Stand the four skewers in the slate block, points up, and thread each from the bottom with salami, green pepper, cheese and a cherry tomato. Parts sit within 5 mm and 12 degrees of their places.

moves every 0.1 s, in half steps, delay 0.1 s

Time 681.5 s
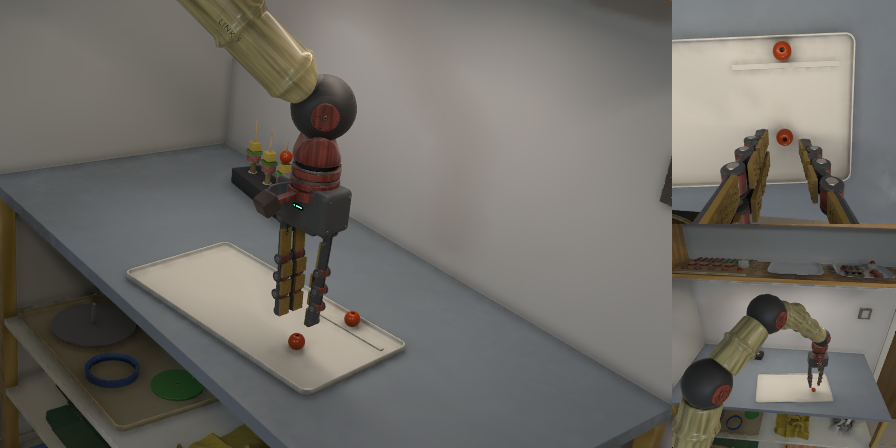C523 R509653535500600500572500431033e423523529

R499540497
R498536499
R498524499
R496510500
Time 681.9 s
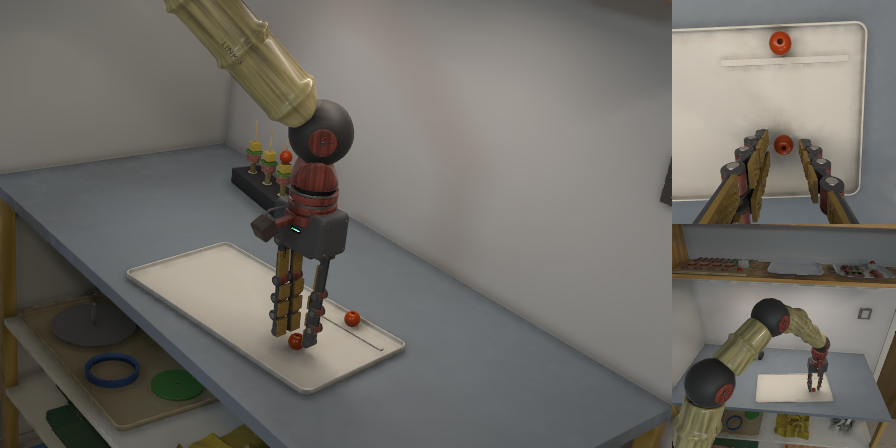C523 R509661535500600500572500431033e426527529

hold
R497496501
R497496501500500500485
hold
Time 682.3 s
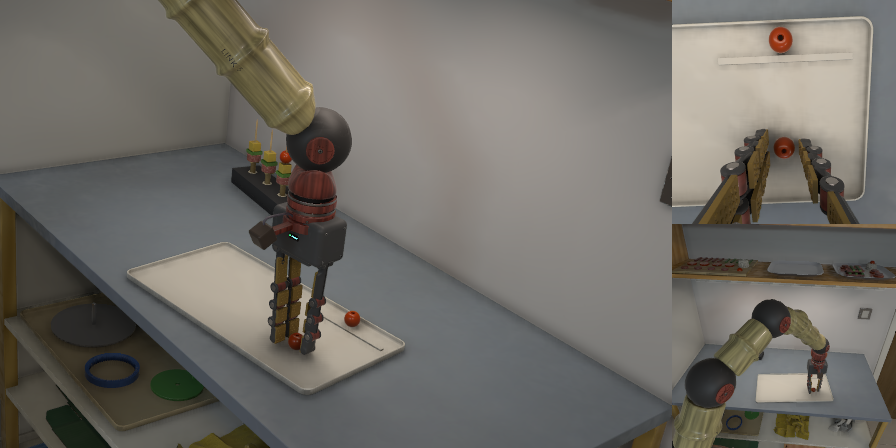C523 R509662535500600500572501431033e426527529

hold
hold
hold
hold
hold
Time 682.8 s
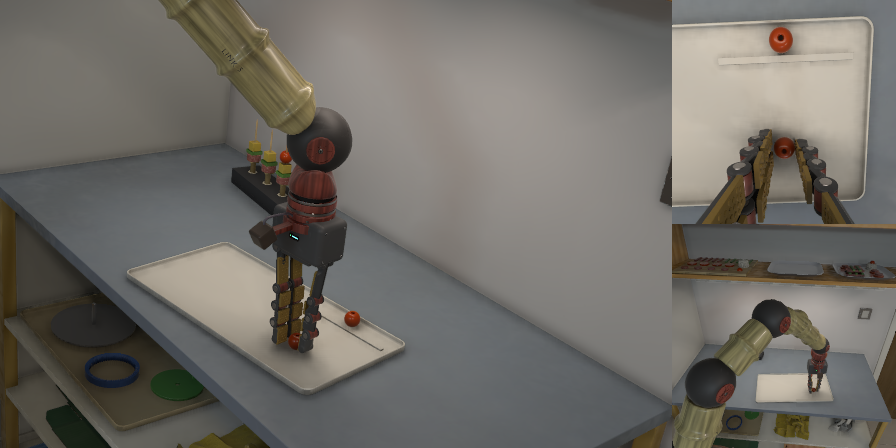C523 R509662535500600500572501431021e426527529

hold
hold
hold
R499488502
R499478502
